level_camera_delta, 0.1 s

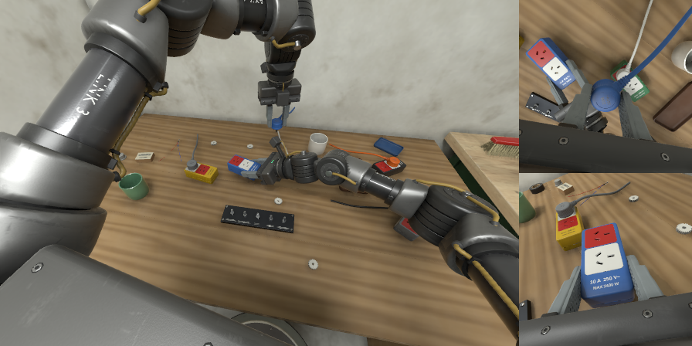R -33 488 470, -77 46 44, 49 0 87, 55. L 54 342 528, 0 100 0, 98 0 19, 35. Base. Head 19 47. Camera 545, 0 74 68, 100 0 0

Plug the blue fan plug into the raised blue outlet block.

R523465501500517500490 L487505496500503500490 B500500500
